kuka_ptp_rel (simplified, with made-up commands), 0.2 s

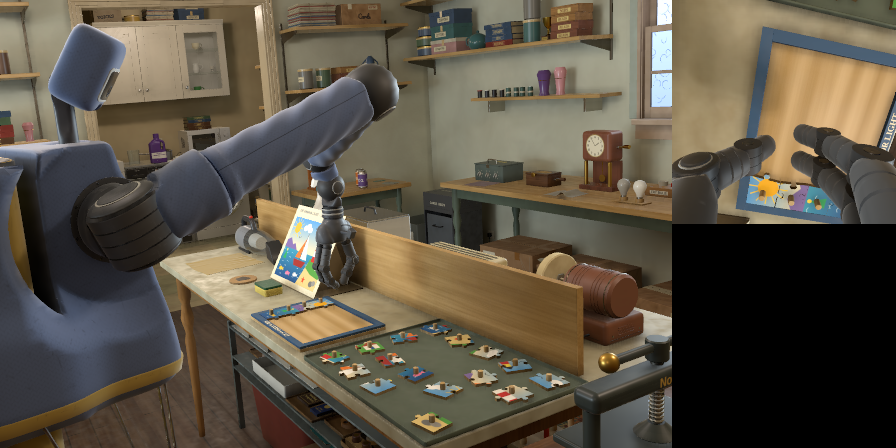R joints 112 8 -117 94 -64 20 -2, 762 90 125, 0 0 -100, -100 5 0, 17, tips 0 -20 177, 15 19 178, -15 19 178. Torso joints 640. Base. Camera -373 -1386 656, 60 78 -20, 78 -62 -8

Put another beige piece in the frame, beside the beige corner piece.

PTP_REL {A1 0.05, A2 6.13, A3 0.64, A4 5.39, A5 -0.75, A6 -2.19, A7 12.23}
GRIP(16.7)
SET_torso({t1 0.8})
